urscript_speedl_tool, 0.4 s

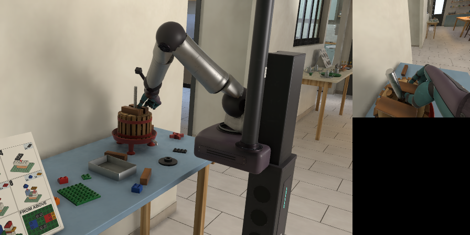R -138 421 1661, -53 77 36, 56 0 83, 15, tips 14 26 124, 15 67 126, 6 45 63, -11 43 56, -22 42 51. Base. Camera 620, 1 27 96, 100 -5 0

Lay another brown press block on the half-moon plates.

speedl(in_tool([0.000, 0.000, 0.000, 0.01, 0.01, 0.01]), a=5)
rq_move(202)
set_thumb([0.002, -0.007, 0.000])
set_index([0.000, 0.012, 0.000])
set_middle([0.000, -0.006, 0.020])
set_ring([0.001, -0.005, 0.014])
set_little([0.000, -0.002, 0.010])
set_base([0.000, 0.000, 0.000])
